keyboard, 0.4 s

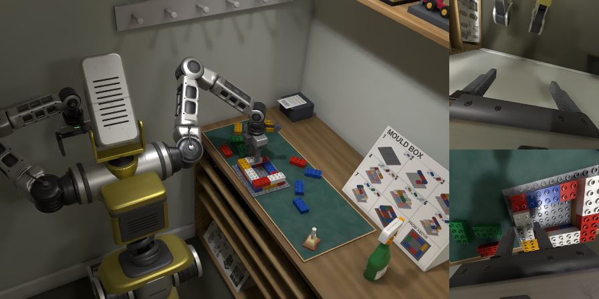R 150 1150 1395, 1 100 1, 40 0 -92, 40. L -487 1041 1285, 0 100 0, -89 0 -46, 110. Base. Camera 1216, 2 63 78, 100 -3 0

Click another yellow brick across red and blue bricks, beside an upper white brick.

R> d14 r24 w43 k1 e17 j3
